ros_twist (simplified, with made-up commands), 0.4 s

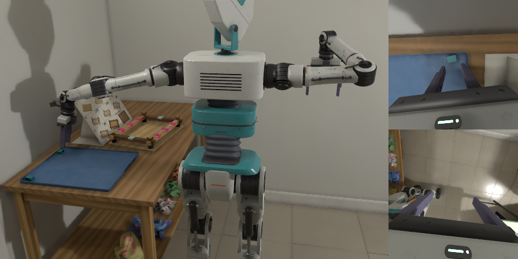R 310 -429 1077, 0 0 -100, 0 -100 0, 128. L 83 840 823, -1 23 -97, 99 10 1, 50. Base. Camera -1553 -242 1623, 90 22 -38, 22 -97 -3

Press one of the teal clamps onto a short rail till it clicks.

right_twist: {linear: {x: 0.000, y: 0.000, z: 0.000}, angular: {x: 0.00, y: 0.00, z: 0.00}}
right_gripper: {position: 0.128}
left_twist: {linear: {x: -0.002, y: 0.044, z: -0.029}, angular: {x: 0.01, y: 0.00, z: 0.14}}
left_gripper: {position: 0.050}
cmd_vel: {linear: {x: 0.000, y: 0.000}, angular: {z: 0.000}}
